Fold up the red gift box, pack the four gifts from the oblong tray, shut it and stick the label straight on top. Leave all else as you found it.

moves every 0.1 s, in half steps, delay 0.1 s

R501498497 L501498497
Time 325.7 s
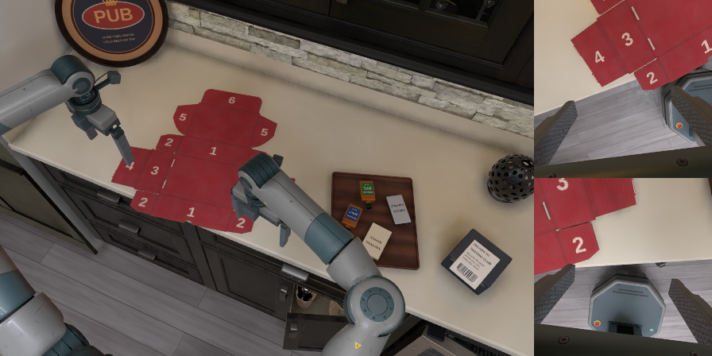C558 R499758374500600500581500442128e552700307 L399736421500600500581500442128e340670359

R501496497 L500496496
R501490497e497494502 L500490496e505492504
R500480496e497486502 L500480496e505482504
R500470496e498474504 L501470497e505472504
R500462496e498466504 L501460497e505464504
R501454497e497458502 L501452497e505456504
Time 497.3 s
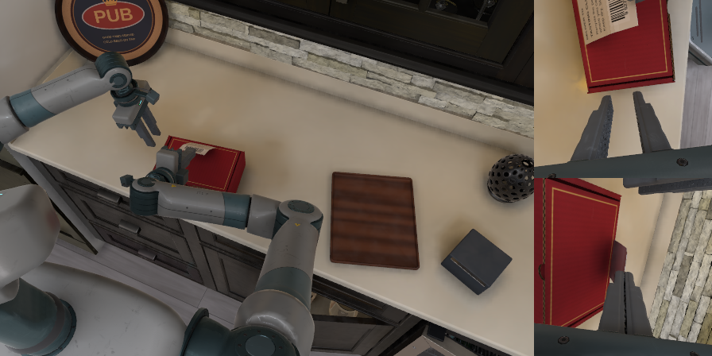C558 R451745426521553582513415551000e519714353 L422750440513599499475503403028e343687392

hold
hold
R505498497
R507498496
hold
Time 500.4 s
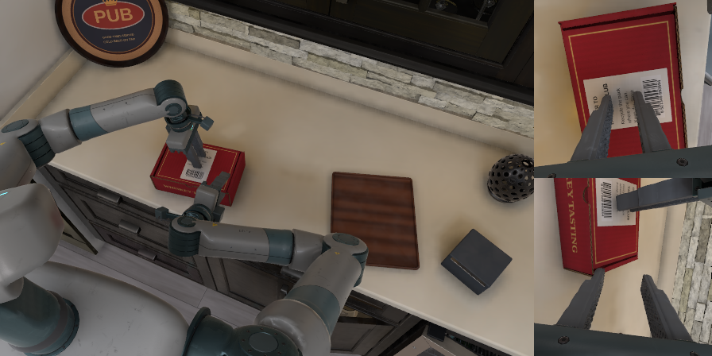C558 R476749402520555581528418549050e545721336 L453764428513599499476503403028e365697395

R598474474501510511500e592470448 L498516488
R581480482500508509500 L501506497
R549488489501504506500 L498484497
L490456499498500501532
L460434507
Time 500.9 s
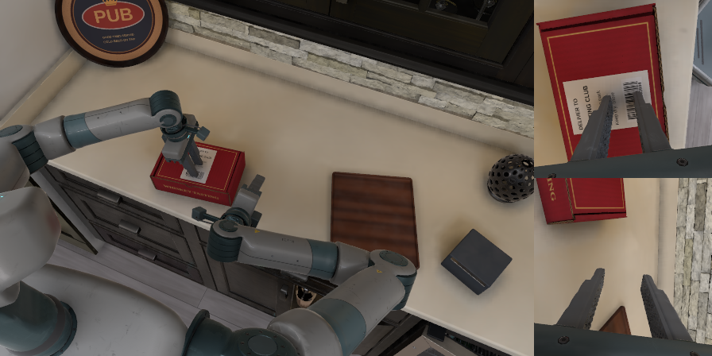C558 R497744397521556580538420547050e565715325 L452765423513599500475503403028e363699394

L422432512
L390446516
L377456519
L374462521
L375466523
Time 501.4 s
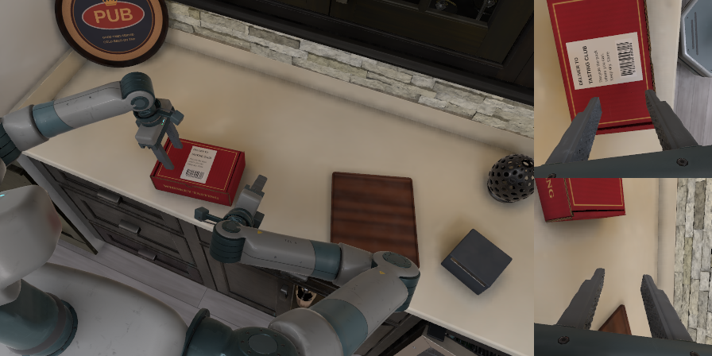C558 R497744397521556580538420546050e565715324 L435752427513599500476503403060e348691393

L377466522
L382466519
L396470515
L417476512
L451486507
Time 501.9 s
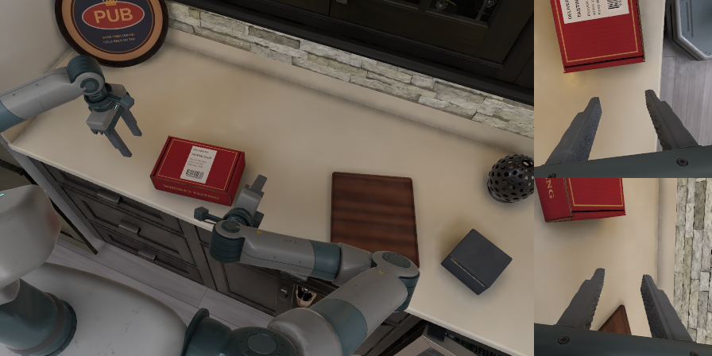C558 R497744397521556580538420546050e565715324 L407745432513599500475503403060e327684385

L479492503
hold
L502498496500500500500
L502498496
R501498497
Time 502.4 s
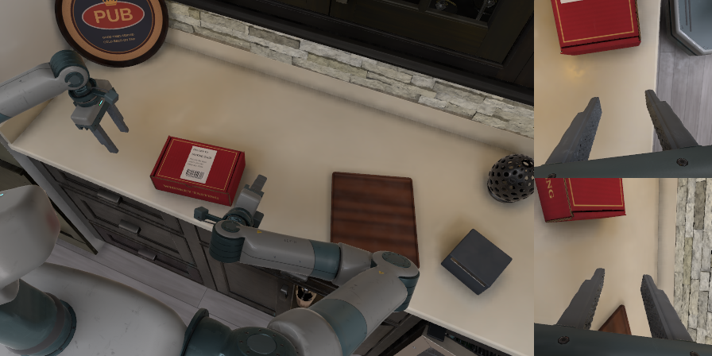C558 R497744397521556580538420546050e565715324 L401743433513599499476503403060e323682383

L501498497
hold
R501500497 L503498498
hold
hold
hold
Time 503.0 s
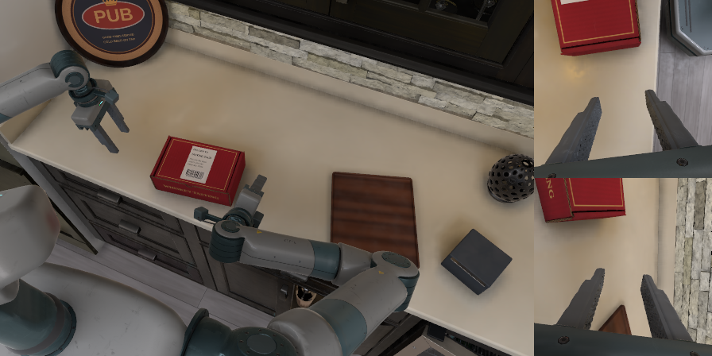C558 R497744397521556580538420546050e565715324 L401743433513599499476503403060e323682383

hold
hold
hold
hold
hold
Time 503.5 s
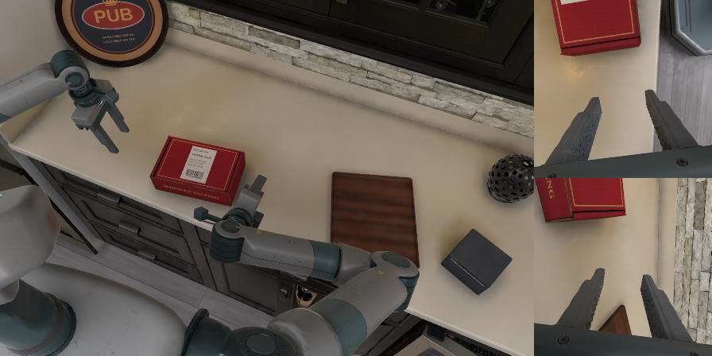C558 R497744397521556580538420546050e565715324 L401743433513599499476503403060e323682383

hold
hold
hold
hold
hold
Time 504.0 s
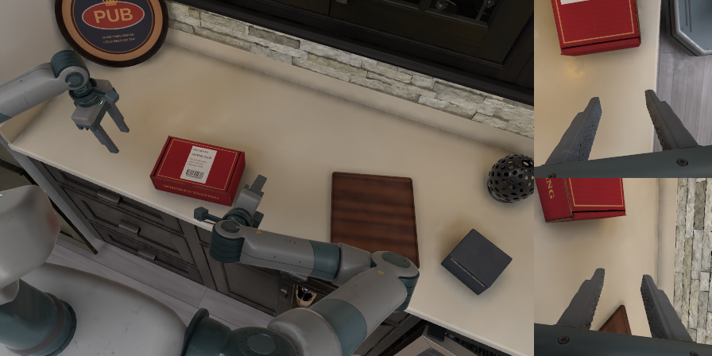C558 R497744397521556580538420546050e565715324 L401743433513599499476503403060e323682383

done
